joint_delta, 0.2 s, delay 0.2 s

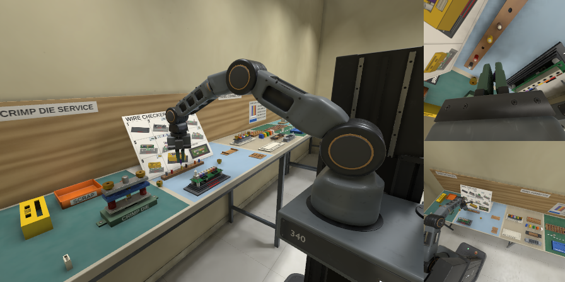R joints 79 52 66 -1 62 44, 168 -575 82, -1 -1 -100, -84 55 0, 8. Torso joints 467. Base. Camera 572 111 366, -63 -74 -26, -75 65 -3

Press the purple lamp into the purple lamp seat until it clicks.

R495406634503462660492 B500500500
